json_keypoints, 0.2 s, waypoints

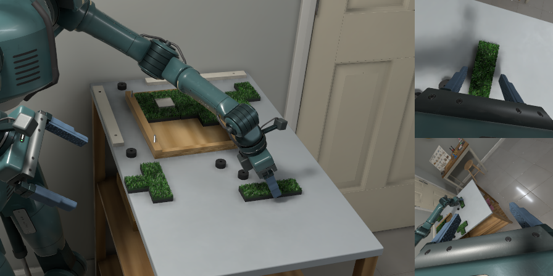R 332 -337 367, 70 40 -59, 18 -90 -40, 110. L 613 210 32, 38 22 -90, 49 -87 0, 71. Base. Camera 684 -1178 1001, -14 84 -53, 98 21 7
{"right": {"points": [248.4, -385.0, 438.7, 320.7, -278.4, 393.6, 343.5, -395.3, 341.4]}, "left": {"points": [567.1, 183.5, 139.8, 635.2, 169.9, 31.8, 590.5, 249.6, 32.2]}, "base": [0.0, 0.0, 0.000]}

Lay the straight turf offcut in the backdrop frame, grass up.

{"right": {"points": [248.3, -385.1, 438.9, 320.7, -278.5, 393.7, 343.5, -395.4, 341.6]}, "left": {"points": [568.8, 185.6, 135.6, 637.1, 171.9, 27.7, 592.4, 251.6, 28.0]}, "base": [0.1, 0.0, 0.000]}
